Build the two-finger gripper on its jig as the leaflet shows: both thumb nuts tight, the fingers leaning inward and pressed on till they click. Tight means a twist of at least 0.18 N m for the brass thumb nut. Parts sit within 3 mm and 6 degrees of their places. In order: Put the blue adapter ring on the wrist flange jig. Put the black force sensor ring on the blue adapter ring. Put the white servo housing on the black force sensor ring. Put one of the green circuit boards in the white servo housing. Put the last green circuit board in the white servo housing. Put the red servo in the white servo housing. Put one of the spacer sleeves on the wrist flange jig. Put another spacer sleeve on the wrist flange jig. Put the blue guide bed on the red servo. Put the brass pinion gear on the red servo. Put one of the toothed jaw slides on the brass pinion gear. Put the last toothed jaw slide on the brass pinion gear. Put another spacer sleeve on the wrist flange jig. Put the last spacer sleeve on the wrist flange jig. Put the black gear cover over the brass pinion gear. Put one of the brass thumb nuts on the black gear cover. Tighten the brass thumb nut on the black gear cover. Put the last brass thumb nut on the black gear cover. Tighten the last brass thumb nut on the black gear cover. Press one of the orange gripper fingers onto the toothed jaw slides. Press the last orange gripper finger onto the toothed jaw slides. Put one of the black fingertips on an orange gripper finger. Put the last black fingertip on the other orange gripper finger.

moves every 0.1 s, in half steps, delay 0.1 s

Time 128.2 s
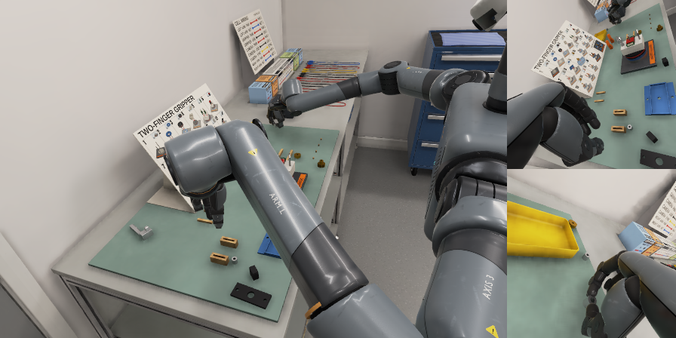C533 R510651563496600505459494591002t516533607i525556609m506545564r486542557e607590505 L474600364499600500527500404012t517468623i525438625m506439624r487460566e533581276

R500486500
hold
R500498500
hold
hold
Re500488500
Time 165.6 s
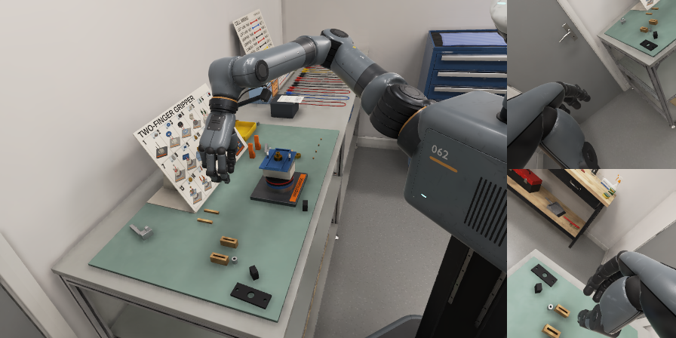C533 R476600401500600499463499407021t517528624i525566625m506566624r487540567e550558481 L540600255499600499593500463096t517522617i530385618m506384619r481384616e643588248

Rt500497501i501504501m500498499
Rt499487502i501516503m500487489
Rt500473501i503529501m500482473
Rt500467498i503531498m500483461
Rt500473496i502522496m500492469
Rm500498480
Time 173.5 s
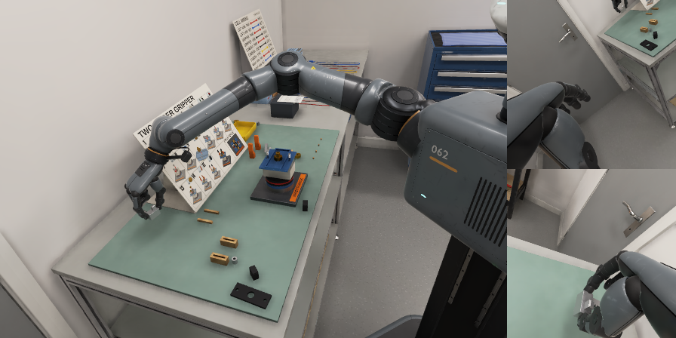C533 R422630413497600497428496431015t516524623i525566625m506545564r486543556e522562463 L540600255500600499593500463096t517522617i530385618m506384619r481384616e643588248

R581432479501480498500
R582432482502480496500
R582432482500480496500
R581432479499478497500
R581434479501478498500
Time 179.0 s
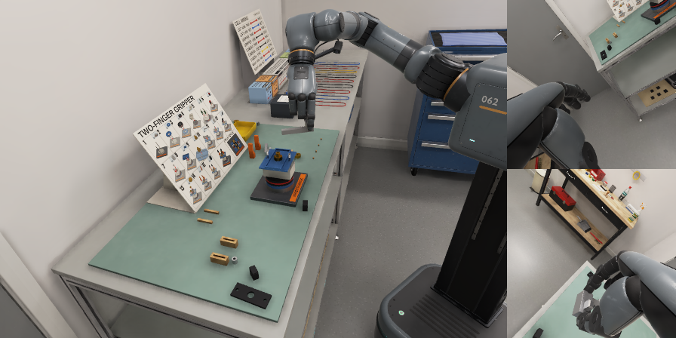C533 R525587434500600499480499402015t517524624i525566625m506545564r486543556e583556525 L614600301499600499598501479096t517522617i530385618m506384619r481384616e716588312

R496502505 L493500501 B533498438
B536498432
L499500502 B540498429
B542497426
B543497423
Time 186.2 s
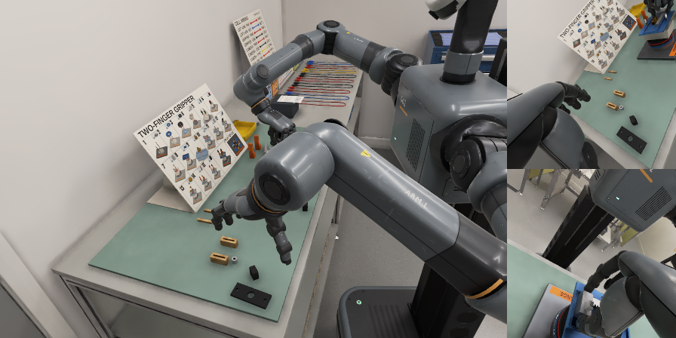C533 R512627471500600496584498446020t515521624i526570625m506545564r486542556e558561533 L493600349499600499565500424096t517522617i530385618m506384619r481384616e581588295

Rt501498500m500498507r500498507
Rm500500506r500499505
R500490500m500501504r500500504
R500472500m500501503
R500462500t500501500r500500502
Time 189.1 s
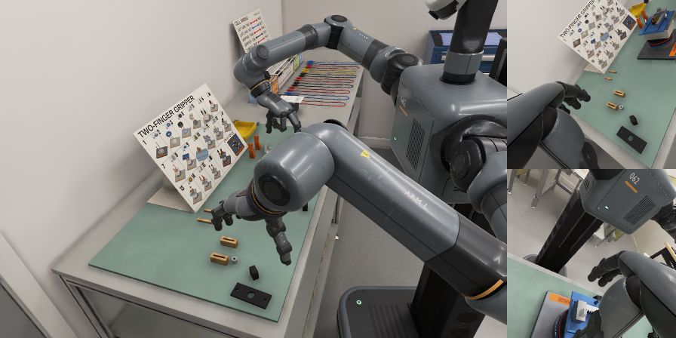C533 R513616477500600495578497437080t517497623i528592625m506596624r487540567e565558536 L493600349499600500565500424096t517522617i530385618m506384619r481384616e581588295

R504518569501534498500t500514500i499487500m500488500
R504522566501534498500t500514500i499488500m500488500
R504522566501532498500t500511500i500495500m500488500
R502524565500532500500t500508500i500495500m500493500
R498526564500532500500t500502500m500495500
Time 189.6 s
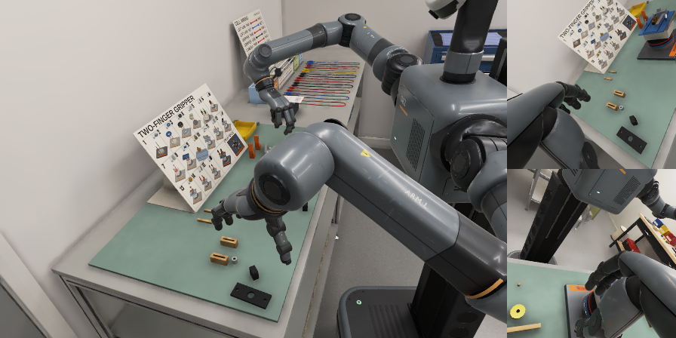C533 R513621496500600495553496415041t517518623i526575625m506577624r487540567e579559543 L493600349499600500565500424096t517522617i530385618m506384619r481384616e581588295

R495530560501534498500t500502500i500497500m500497500
R492534558501534498500m500498500
R484540552500534500500t501508499i500496499m500496499r500500498
R475544543500534500500t500501500i500499500m500499500r500500499
R466548528498534499500i500501500r500500501
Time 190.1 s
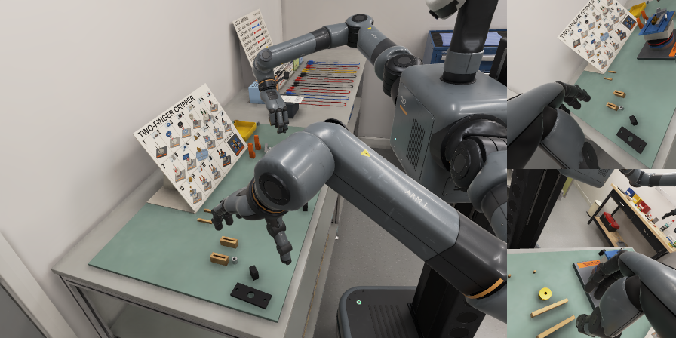C533 R510631514500600495520495402028t517525623i526569624m506570624r487540566e585562545 L493600349499600499565500424096t517522617i530385618m506384619r481384616e581588295

R460548514498532499500r500500501e478506496
R462542506500526500500
R470530503502518501500
R486518502
hold
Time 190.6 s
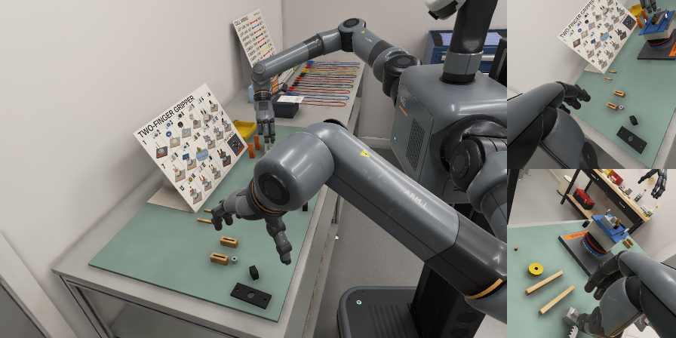C533 R501642517500600494497494400032t517523623i526571624m506570624r487540567e580564544 L493600349499600499565500424096t517522617i530385618m506384619r481384616e581588295

R500500500
R500500500500502500500
hold
hold
R501516498
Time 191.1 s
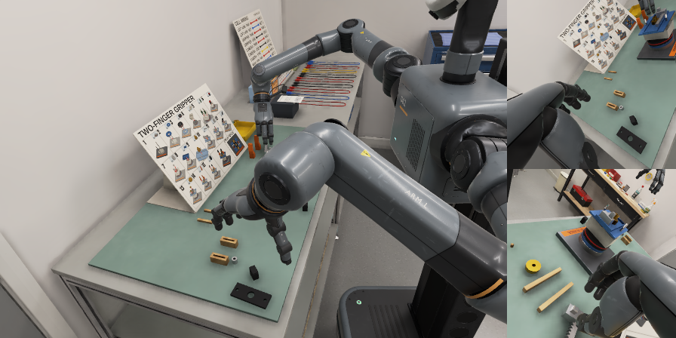C533 R501642517499600494495494400032t517523623i526571624m506570624r487540567e579564544 L493600349499600499565500424096t517522617i530385618m506384619r481384616e581588295

R504532497
R503540499
R500540500
R500538500
R500530500
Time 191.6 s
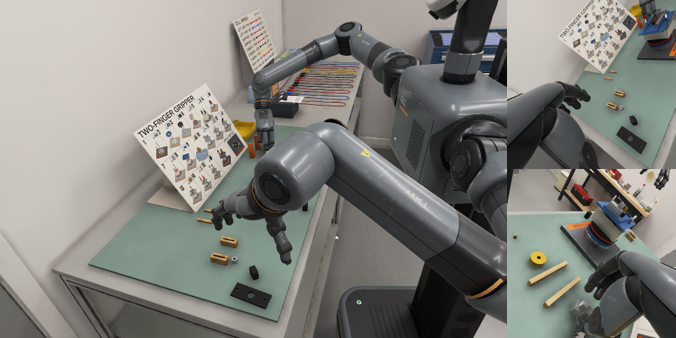C533 R501651517500600494495494400032t517523623i526571624m506570624r487540567e577567544 L493600349499600499565500424096t517522617i530385618m506384619r481384616e581588295

R501516498499500502500
hold
hold
hold
Rt500505500i500496500m500495500
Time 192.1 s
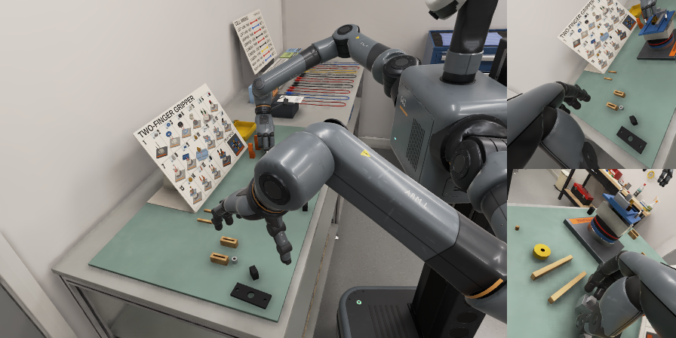C533 R501654517499600494495494400032t517523623i526571624m506570624r487540567e576568544 L493600349499600499565500424096t517522617i530385618m506384619r481384616e581588295

hold
Rt500505500i500496500m500495500
Rt500504500i500496500m500495500
Rt500503500i500496500m500495500
Rt500504500i500496500m500495500
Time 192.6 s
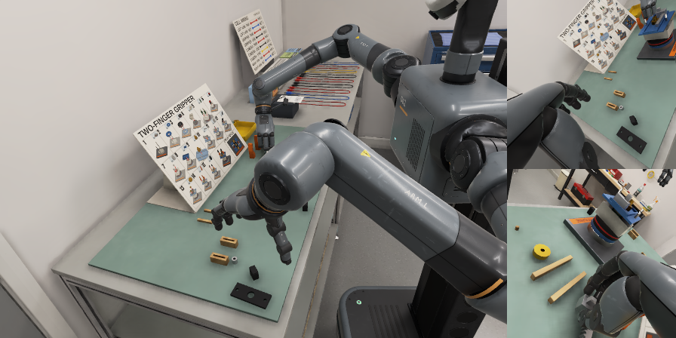C533 R501654517499600494495494400018t517529624i525565624m506563625r487540567e576568544 L493600349499600499565500424096t517522617i530385618m506384619r481384616e581588295

Rt500504500i500496500m500501500
Rt500499500i500496500
Rt500501500i500499500m500499500
Rt501508498i500497499m500495499r500500499
Rt501516496i500495498m500492497r500500497
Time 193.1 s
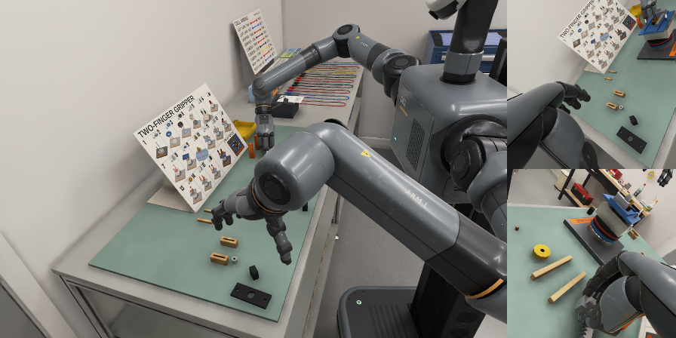C533 R501654517499600494495494400015t517530624i525562625m506562625r487540566e576568544 L493600349499600499565500424096t517522617i530385618m506384619r481384616e581588295

Rt502520493i499492497m500490496
R500494500t502518494m500491496r500500497
R500482500t502518494i499491497m500490496r500500497
R500470500r500500497
R500460500r500500497
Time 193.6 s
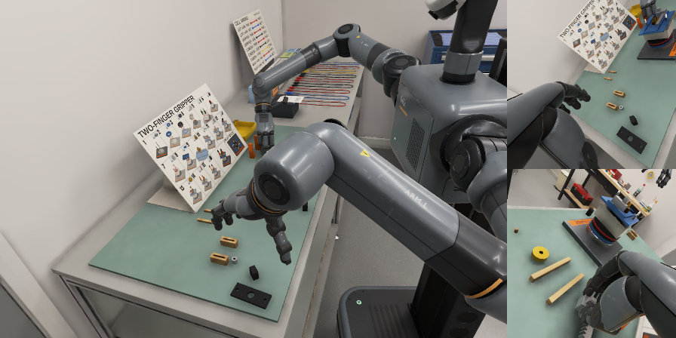C533 R501652517499600494495494400013t517532623i525562624m506561625r487540562e577568544 L493600349499600499565500424096t517522617i530385618m506384619r481384616e581588295

R499458502
R500464500r500501497
R500476500
hold
Rr500501499
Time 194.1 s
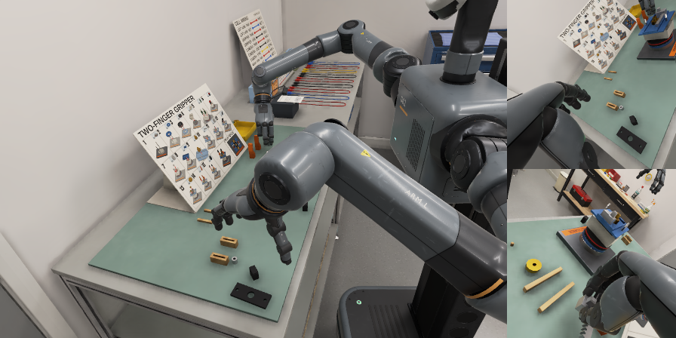C533 R501643517499600494495494400013t517532623i525562624m506561625r487541558e580565545 L493600349499600499565500424096t517522617i530385618m506384619r481384616e581588295

hold
hold
R502478496500502500500
R501454489500504500500
R501440471500506500500
R501436452503508499500
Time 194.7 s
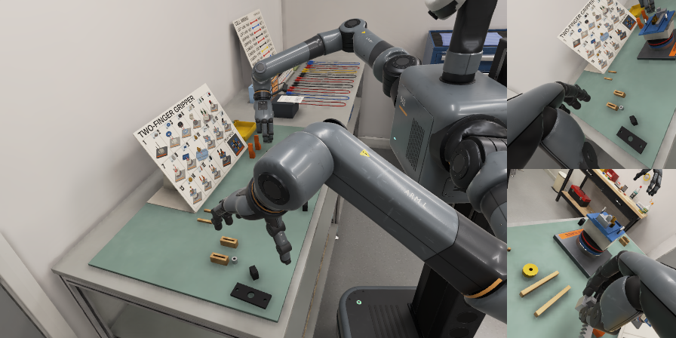C533 R501639516499600494494494400013t517532623i525562624m506561625r487542557e582564545 L493600350499600499565500424096t517522617i530385618m506384619r481384616e581588295

R500442431503510499500e517476497
R500452418500512500500
R500460409500512500500
R502466408500512500500
R501468405499510502500
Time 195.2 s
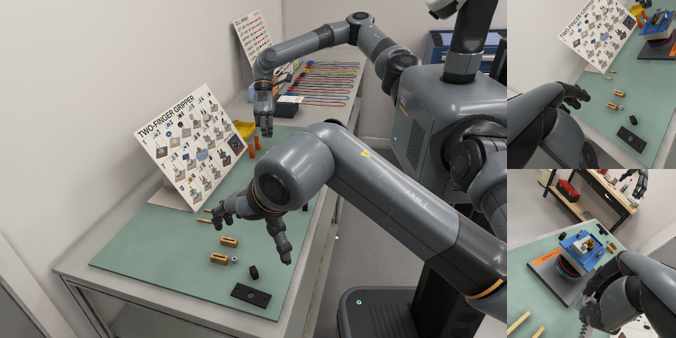C533 R501624497499600495484495401013t517532623i525562624m506561625r487542557e585559544 L493600349499600499565500424096t517522617i530385618m506384619r481384616e581588295

R501470405499510502500
R501470405500512500500
R501470405500512500500e475482488
R501474402499512502500
R501484405499510502500
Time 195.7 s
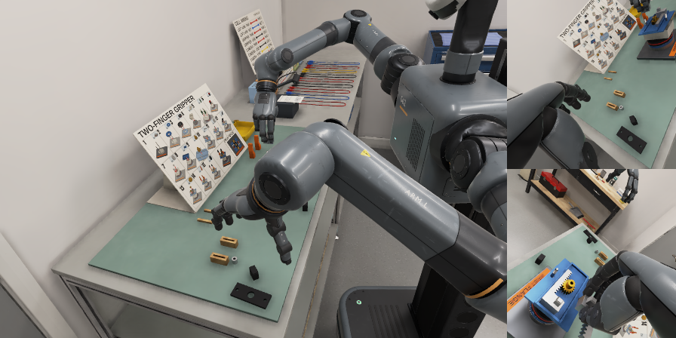C533 R502616471499600496473496404013t517532623i525562624m506561625r487542557e581556542 L493600349499600499565500424096t517522617i530385618m506384619r481384616e581588295

R502510423500508500500
R501532447500508500500
R501540474
R501536494
R501522503
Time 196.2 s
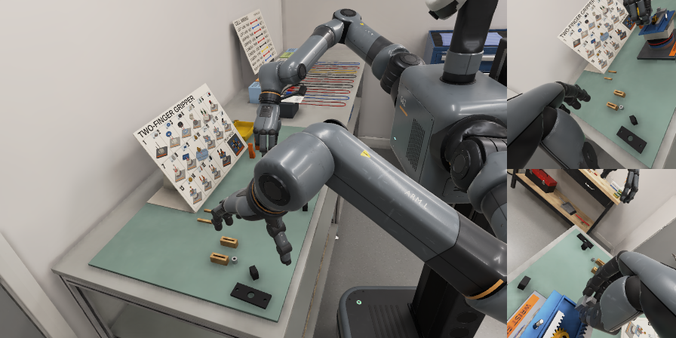C533 R502620453499600497466496406013t517532623i525562624m506561625r487542557e571555539 L493600349499600499565500424096t517522617i530385618m506384619r481384616e581588295

hold
R500500500
hold
hold
R500504500
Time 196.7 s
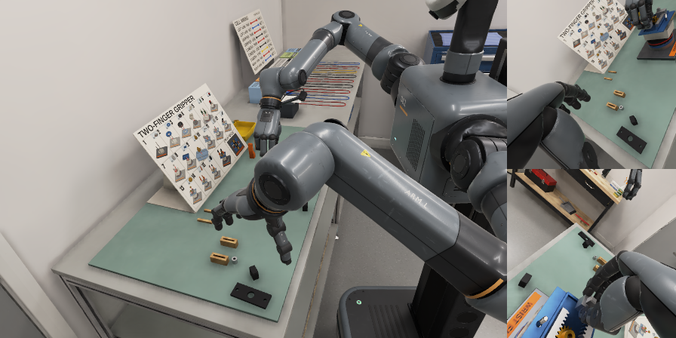C533 R502622453498600496466496406013t517532623i525562624m506561625r487542557e571556539 L493600349499600499565500424096t517522617i530385618m506384619r481384616e581588295

R501508498499500502500
R503508499
R502506501
R500504500
hold
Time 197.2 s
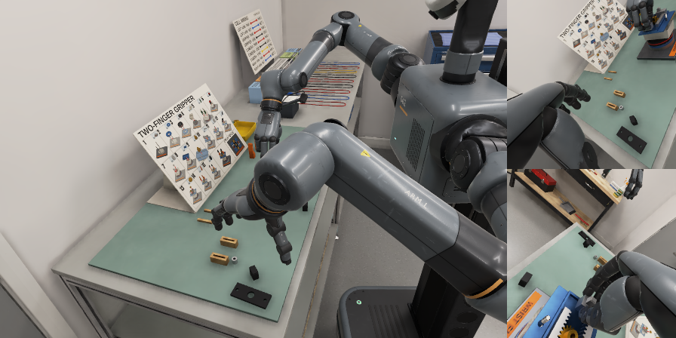C533 R503624453497600496466495406013t517532623i525562624m506561625r487542557e571556539 L493600349499600499565500424096t517522617i530385618m506384619r481384616e581588295

hold
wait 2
R503500499
R503504499500502500500
R503506499
R503510499e497496496
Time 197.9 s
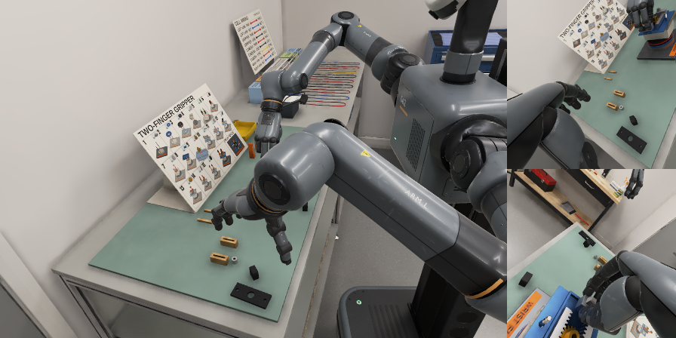C533 R503625452497600496466495406013t517532623i525562624m506561625r487542557e571557539 L493600349499600499565500424096t517522617i530385618m506384619r481384616e581588295

R500512500
R500508500
hold
hold
hold
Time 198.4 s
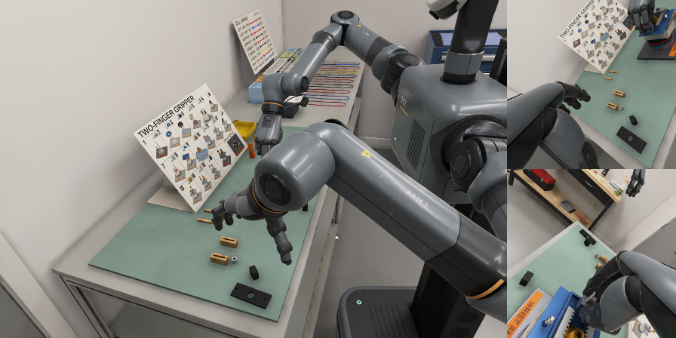C533 R503626452497600496465495406013t517533623i525562624m506561625r487542557e570556539 L493600349499600499565500424096t517522617i530385618m506384619r481384616e581588295

R499496502
R499492502
R500494500
hold
R500498500
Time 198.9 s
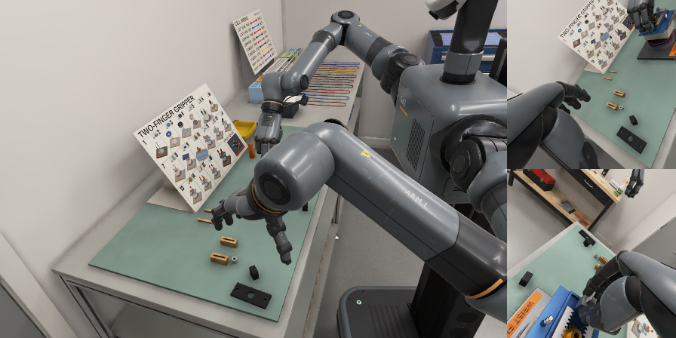C533 R503625452497600496465495406013t517533623i525562624m506561625r487542557e571556539 L493600349499600499565500424096t517522617i530385618m506384619r481384616e581588295

hold
hold
hold
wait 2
R500500500498500499500
hold
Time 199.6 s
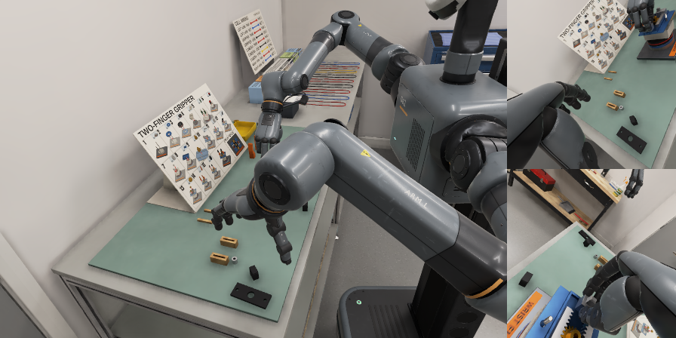C533 R503625452497600496465495406013t517533623i525562624m506561625r487542557e571556539 L493600349499600499565500424096t517522617i530385618m506384619r481384616e581588295

hold
hold
R501498498498498499500
hold
hold
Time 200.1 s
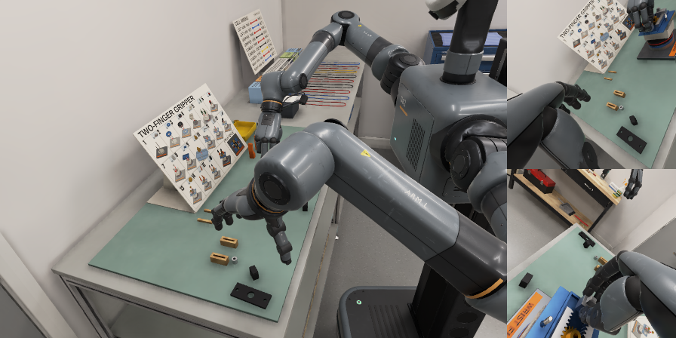C533 R503625452498600494466494406013t517533623i525562624m506561625r487542557e571556539 L493600349499600499565500424096t517522617i530385618m506384619r481384616e581588295

hold
hold
R502498501497500501500
hold
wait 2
R500500500498500499500
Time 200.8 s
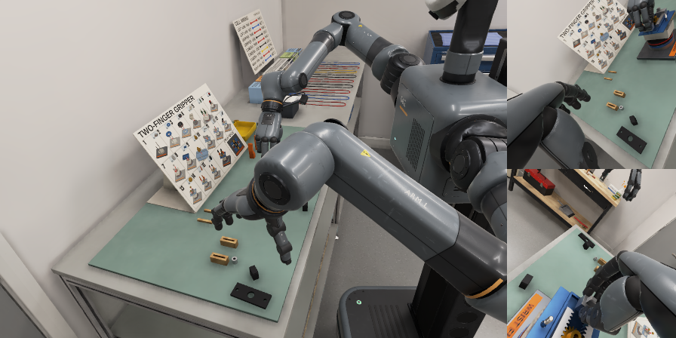C533 R503625452498600493466493406013t517533623i525562624m506561625r487542557e572556539 L493600349499600499565500424096t517522617i530385618m506384619r481384616e581588295

hold
R500498500
hold
R500502500
R500506500
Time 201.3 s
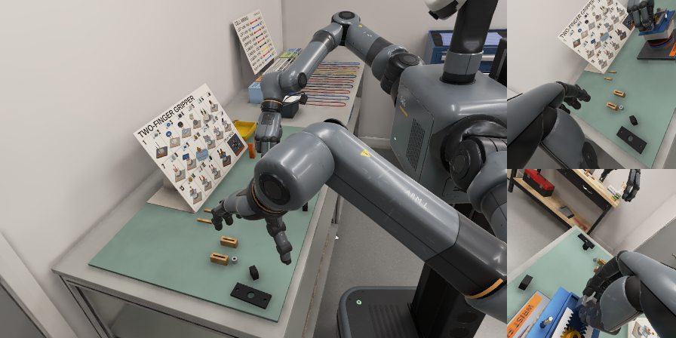C533 R503625452498600492466492406013t517533623i525562624m506561625r487542557e572556539 L493600349499600499565500424096t517522617i530385618m506384619r481384616e581588295

R500508500
R502510501
R502508501
hold
R500504500498498499500t501517495i499490497r500501499
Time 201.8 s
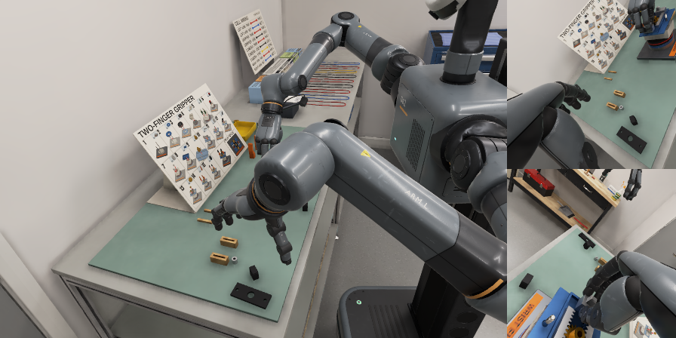C533 R503626452498600492466492406013t517533623i525562624m506561625r487542557e571557539 L493600349499600499565500424096t517522617i530385618m506384619r481384616e581588295

hold
R502502501500500500500
hold
hold
R500500500
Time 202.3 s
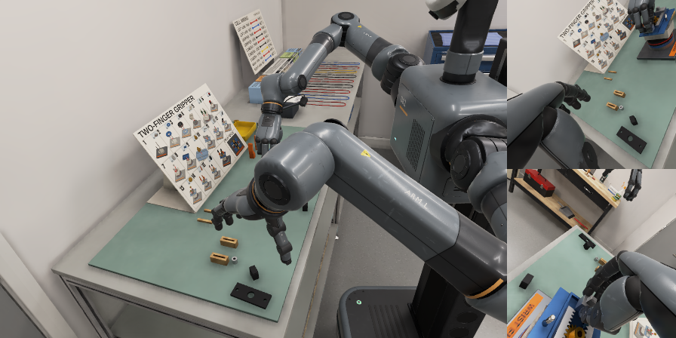C533 R503626452498600492467492406013t517533623i525562625m506561625r486543556e571557539 L493600349499600499565500424096t517522617i530385618m506384619r481384616e581588295

R501496503
R501494503497500501500
R501496503
R501496503497500501500
R501496503
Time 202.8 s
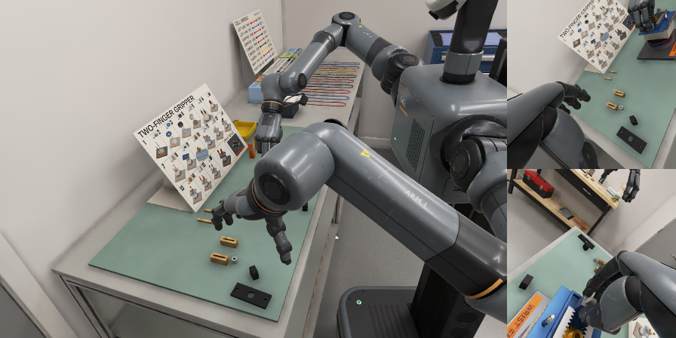C533 R503625453498600491467491406013t516532624i525561624m506561625r486543556e572557540 L493600349499600499565500424096t517522617i530385618m506384619r481384616e581588295

hold
hold
hold
R500500500
R500502500
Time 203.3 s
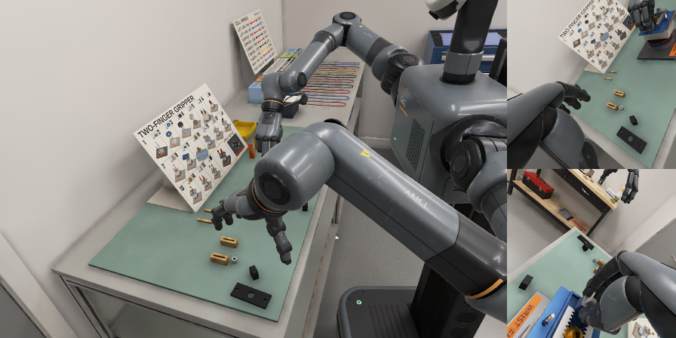C533 R503625453498599490467490406013t516532624i525561624m506561625r486543556e573557540 L493600349499600499565500424096t517522617i530385618m506384619r481384616e581588295

R500502500503502499500
R500502500
hold
R500502500503500499500
R500502500
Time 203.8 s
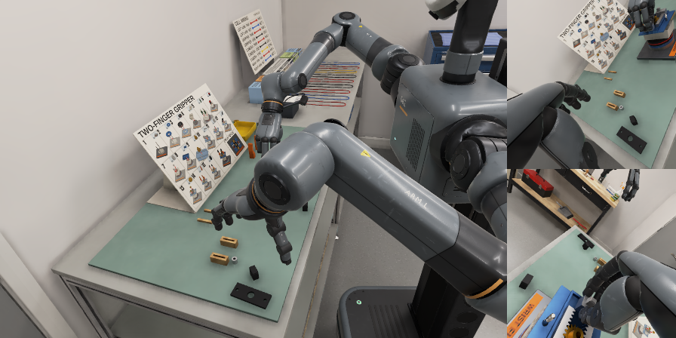C533 R503625453498600491466491406013t516532624i525561624m506561625r486543556e572557540 L493600349499600499565500424096t517522617i530385618m506384619r481384616e581588295

R501502498
R501502498502502501500
R500502500
R498502499503500499500
R498502499503500499500
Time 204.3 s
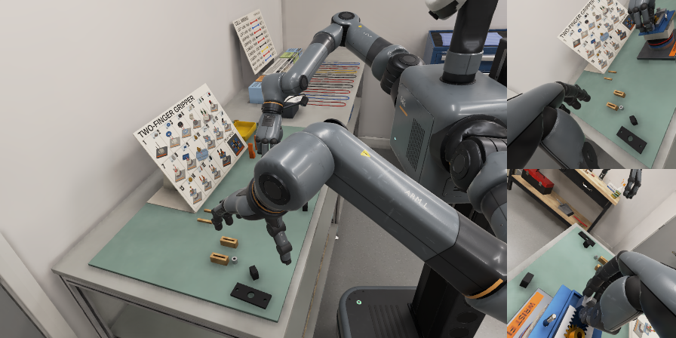C533 R503626453498600494465493407013t516532624i525561624m506561625r486543556e571557539 L493600349499600499565500424096t517522617i530385618m506384619r481384616e581588295

hold
hold
R500502500
hold
R501502498t503518494i499492497
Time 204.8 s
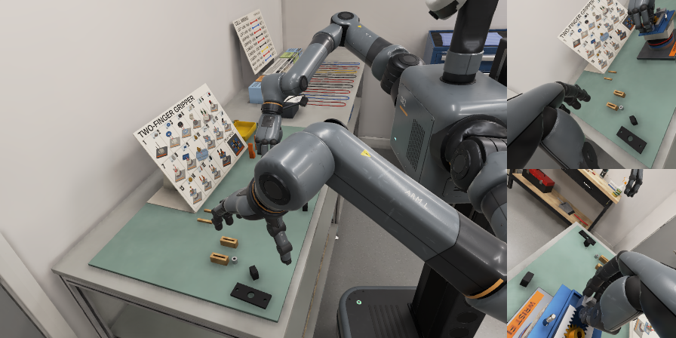C533 R503627453498600495465494407013t516532624i525561624m506561625r486543556e571557539 L493600349499600499565500424096t517522617i530385618m506384619r481384616e581588295

Rt502514496i500494498m500493497
Rt501505499i500498499m500498499
Rt500499500i500501500m500501500
Rt500499500i500501500m500501500
Rt500498500i500501500m500501500
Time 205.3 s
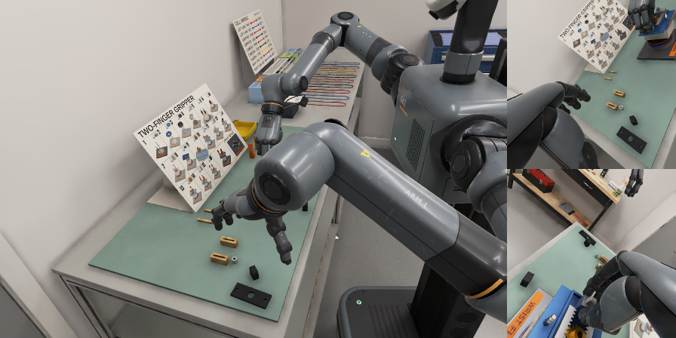C533 R503627452498600495465494406016t517530624i525563624m506563625r486543556e571557539 L493600349499600499565500424096t517522617i530385618m506384619r481384616e581588295

Rt500498500i500502500m500502500
Rt500495500i500504500m500505500r500499502
Rt500497500m500504500r500499505
Rr500499505
Rr500499505
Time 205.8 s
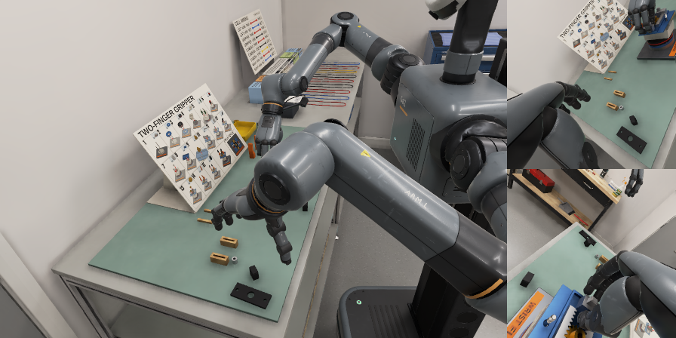C533 R503627452499600495465494406024t516526624i525567624m506567625r487542560e571557539 L493600349499600499565500424096t517522617i530385618m506384619r481384616e581588295

R500496500r500499505
R500482500r500499504
R499466502r500499503
R499462502
R500466500
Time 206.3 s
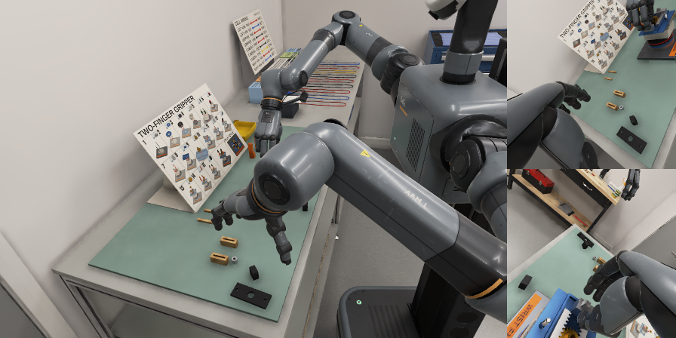C533 R503622453498600494465494407025t516526624i525567625m506567625r487540566e572556539 L493600349499600499565500424096t517522617i530385618m506384619r481384616e581588295

R500480500
hold
hold
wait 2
Rt500496501i500506502m500496497
Rt500485502i502518503m500484486
